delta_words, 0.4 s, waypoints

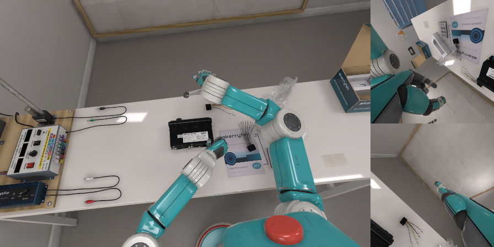R 18 542 431, -11 98 16, -2 -17 99, 18, tips 40 66 50, 17 92 67, 3 97 71, -11 91 68, -27 75 62. L 48 578 259, -16 52 84, -99 -10 -12, 10, tips 9 -17 82, 10 -45 83, 4 -29 49, -6 -27 44, -14 -25 40. Camera 808, -6 87 49, 100 7 0

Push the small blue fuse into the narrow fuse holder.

R away 1 close 18t500498503i498461503m500461504r502464504l505476502 L away 1 open 1t500500500i500500500m500500500r500500500l500500500
